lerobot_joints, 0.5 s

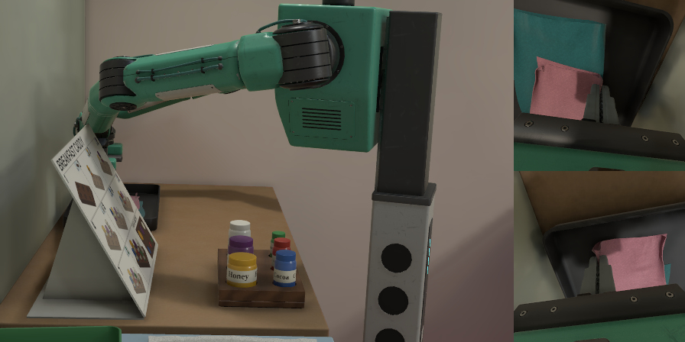R joints 76 25 -99 47 91 -70 -89, 762 -284 42, -1 0 -100, -92 -38 0, 2. L joints 79 -3 -110 52 93 -68 -11, 677 -64 42, 1 0 -100, 92 38 1, 2. Torso joints 709. Base. Camera -275 1783 547, 26 -95 -19, -96 -28 4
{"right_j1.pos": 76.2, "right_j2.pos": 25.1, "right_j3.pos": -99.5, "right_j4.pos": 47.4, "right_j5.pos": 91.0, "right_j6.pos": -70.4, "right_j7.pos": -89.2, "right_grip.pos": 2, "left_j1.pos": 79.5, "left_j2.pos": -2.8, "left_j3.pos": -110.1, "left_j4.pos": 51.9, "left_j5.pos": 93.2, "left_j6.pos": -67.5, "left_j7.pos": -11.5, "left_grip.pos": 2, "t1.pos": 709.4, "forward.pos": 0.0, "left.pos": 0.0, "turn_left.pos": 0.0}

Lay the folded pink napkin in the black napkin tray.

{"right_j1.pos": 76.3, "right_j2.pos": 25.0, "right_j3.pos": -99.4, "right_j4.pos": 47.2, "right_j5.pos": 91.1, "right_j6.pos": -70.5, "right_j7.pos": -89.4, "right_grip.pos": 27, "left_j1.pos": 79.5, "left_j2.pos": -2.7, "left_j3.pos": -110.1, "left_j4.pos": 52.0, "left_j5.pos": 93.2, "left_j6.pos": -67.6, "left_j7.pos": -11.5, "left_grip.pos": 27, "t1.pos": 709.4, "forward.pos": 0.1, "left.pos": 0.1, "turn_left.pos": 0.0}
